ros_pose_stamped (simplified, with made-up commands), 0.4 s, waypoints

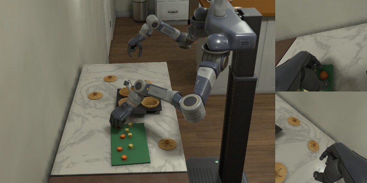R 463 -314 153, 0 0 -100, 100 0 0, 21, tips 15 21 125, 16 72 125, 6 43 74, -10 40 66, -21 39 60. L 545 251 31, 12 -19 -97, -84 -54 0, 20, tips 15 -22 124, 15 -71 125, 6 -44 74, -10 -40 66, -21 -39 60. Base. Camera 408 1669 1021, 2 -87 -49, -100 -1 -3
right_pose: {position: {x: 0.4634, y: -0.3140, z: 0.1527}, orientation: {x: 0.706, y: 0.709, z: 0.000, w: 0.003}}
right_gripper: {position: 0.0213}
right_thumb: {thumb_x: 0.0152, thumb_y: 0.0214, thumb_z: 0.1248}
right_index: {index_x: 0.0155, index_y: 0.0721, index_z: 0.1250}
right_middle: {middle_x: 0.0063, middle_y: 0.0434, middle_z: 0.0743}
right_ring: {ring_x: -0.0098, ring_y: 0.0404, ring_z: 0.0660}
right_little: {little_x: -0.0209, little_y: 0.0393, little_z: 0.0597}
left_pose: {position: {x: 0.5448, y: 0.2506, z: 0.0314}, orientation: {x: 0.872, y: -0.476, z: 0.099, w: 0.054}}
left_gripper: {position: 0.0199}
left_thumb: {thumb_x: 0.0149, thumb_y: -0.0224, thumb_z: 0.1245}
left_index: {index_x: 0.0153, index_y: -0.0709, index_z: 0.1251}
left_middle: {middle_x: 0.0065, middle_y: -0.0438, middle_z: 0.0739}
left_ring: {ring_x: -0.0101, ring_y: -0.0403, ring_z: 0.0663}
left_little: {little_x: -0.0213, little_y: -0.0390, little_z: 0.0597}
base: {forward: 0.0000, left: 0.0000, turn_left: 0.000}

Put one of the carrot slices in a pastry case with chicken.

right_gripper: {position: 0.0209}
right_thumb: {thumb_x: 0.0154, thumb_y: 0.0214, thumb_z: 0.1249}
right_index: {index_x: 0.0154, index_y: 0.0723, index_z: 0.1250}
right_middle: {middle_x: 0.0062, middle_y: 0.0435, middle_z: 0.0747}
right_little: {little_x: -0.0212, little_y: 0.0395, little_z: 0.0596}
left_pose: {position: {x: 0.5449, y: 0.2501, z: 0.0253}, orientation: {x: 0.872, y: -0.476, z: 0.099, w: 0.054}}
left_gripper: {position: 0.0205}
left_thumb: {thumb_x: 0.0151, thumb_y: -0.0219, thumb_z: 0.1244}
left_index: {index_x: 0.0153, index_y: -0.0713, index_z: 0.1251}
left_middle: {middle_x: 0.0065, middle_y: -0.0438, middle_z: 0.0740}
left_ring: {ring_x: -0.0102, ring_y: -0.0404, ring_z: 0.0662}
left_little: {little_x: -0.0211, little_y: -0.0389, little_z: 0.0597}
base: {forward: 0.0000, left: -0.0001, turn_left: 0.000}
